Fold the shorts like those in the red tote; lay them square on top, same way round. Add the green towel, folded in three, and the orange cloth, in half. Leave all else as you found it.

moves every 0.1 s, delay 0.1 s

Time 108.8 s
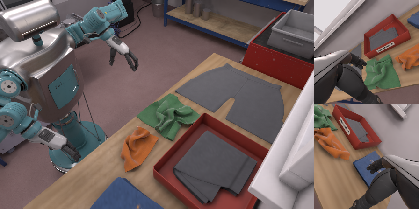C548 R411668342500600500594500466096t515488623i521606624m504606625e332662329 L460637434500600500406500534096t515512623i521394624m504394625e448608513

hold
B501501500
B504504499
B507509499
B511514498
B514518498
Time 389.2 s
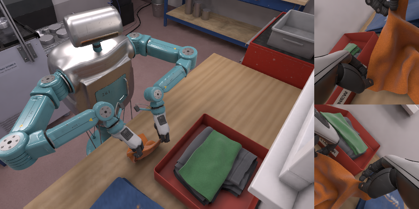C548 R476680349503600498581496441001t519541622i525557625m504556624e391637326 L504698376500600500455500589000t514458623i518443625m504444624e538642456

L505478505500496500500
L505478504501496500500
L505478503501496500500e500484503
L505477502500496500500e499483502
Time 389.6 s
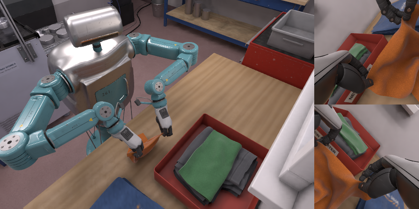C548 R476680349503600498581496441001t519541622i525557625m504556624e391637326 L506689378500600500450500586000t514458623i517443625m504444624e539637458

L503477502500496500500
L502482502500496500500
L501490500
hold
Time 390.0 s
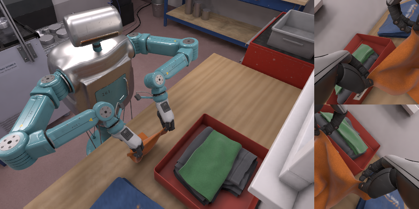C548 R476680349503600498581496441000t519541622i525557625m504556624e391636326 L508681379500600500445500584000t514458623i517443625m504444624e539631459

hold
hold
hold
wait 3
R504492498500499501500 L500492500500499500500
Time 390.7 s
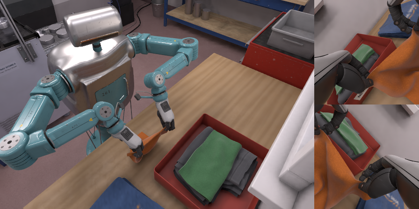C548 R476680349503600498581496441000t519541622i525557625m504556624e391636326 L508680379500600500445500584000t514458623i517443625m504444624e538631459

R508484495501498501500 L500484499499498499500
R510478495501497501500 L501478499499498499500
R510476496501497501500 L502476499499498499500
R511473498500498500500 L504473499
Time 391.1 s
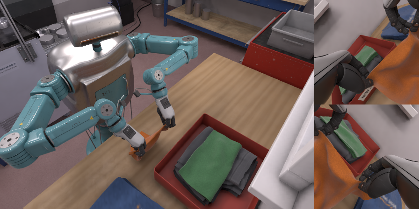C548 R479673347502600499583498444000t519541622i525557625m504556624e393634326 L508674378501600499443501582000t514458623i517443625m504444624e538628458

R511471499499499499500 L506470499499499499500
R511467500 L510467501499500499500e499482508
R511465502499500499500e513481505 L512465502498500499500
R512465503499500498500e512479506 L514464503
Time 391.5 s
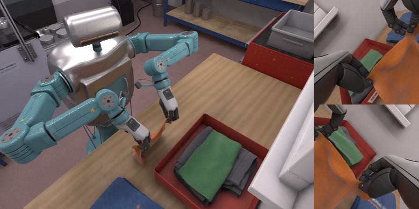C548 R484661347503600498583497445000t519541622i525557625m504556624e397629327 L511661378502600497443503582000t514458623i517443625m504444624e537622460

R512466504499500498500e514481507 L514465503499500499500
R512468503499500498500 L513467503498500499500
R511469503498500498500 L512469504498500498500
R511470504498500497500 L512471505498500498500
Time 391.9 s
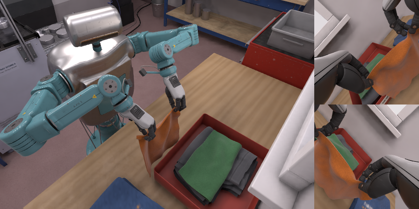C548 R489647348505600497583494445000t519541622i525557625m504556624e403621330 L517647379503600495443506582000t514458623i517443625m504444624e537616464

R512471505498500497500 L512471505497500498500
R512471506498500497500 L512471505497500498500
R512472506 L512472506498500498500
R512473506499500497500 L512473506498500498500
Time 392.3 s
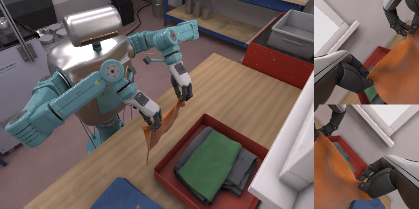C548 R494634350509599494583489445000t519541622i525557625m504556624e408616333 L522634381506599491443511581000t514458623i517443625m504444624e537612468

R511476506498500497500 L512476506498500498500
R507485505 L507485504
R503494502 L502494502
Re497496501
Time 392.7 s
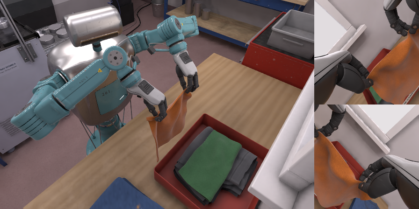C548 R498626352511599492582486445000t519541622i525557625m504556624e413611336 L526626383508599489443514581000t514458623i517443625m504444624e536609470

hold
L500500500
hold
hold
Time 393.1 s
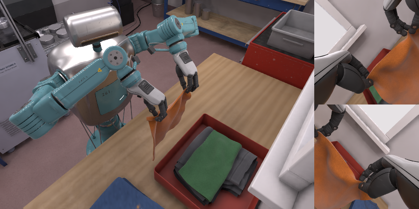C548 R498626352511599492582486445000t519541622i525557625m504556624e412610336 L526626383508599489443514581000t514458623i517443625m504444624e536609470

hold
hold
hold
hold
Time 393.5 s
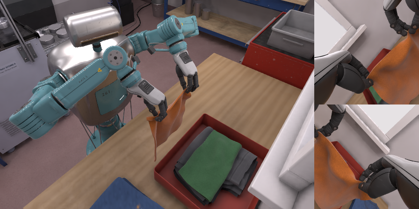C548 R498626352511599492582486445000t519541622i525557625m504556624e412610336 L526626383508599489443514581000t514458623i517443625m504444624e536609470

hold
hold
hold
hold
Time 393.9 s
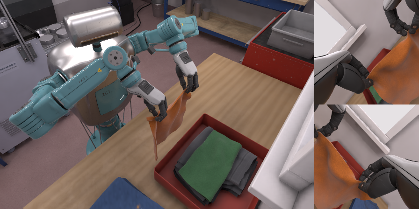C548 R498626352511599492582486445000t519541622i525557625m504556624e412610336 L526626383508599489443514581000t514458623i517443625m504444624e536609470

hold
hold
hold
hold
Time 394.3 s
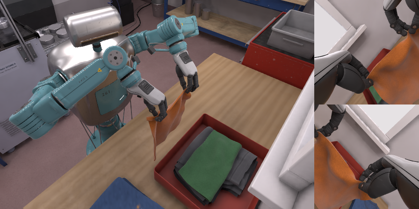C548 R498626352511599492582486445000t519541622i525557625m504556624e412610336 L526626383508599489443514581000t514458623i517443625m504444624e536609470

hold
hold
hold
hold
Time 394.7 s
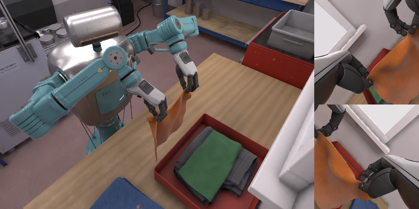C548 R498626352511599492582486445000t519541622i525557625m504556624e412610336 L526626383508599489443514581000t514458623i517443625m504444624e536609470

hold
hold
hold
hold
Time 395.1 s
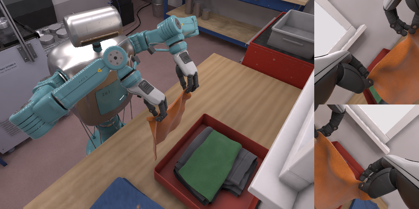C548 R498626352511599492582486445000t519541622i525557625m504556624e412610336 L526626383508599489443514581000t514458623i517443625m504444624e536609470

hold
hold
hold
hold
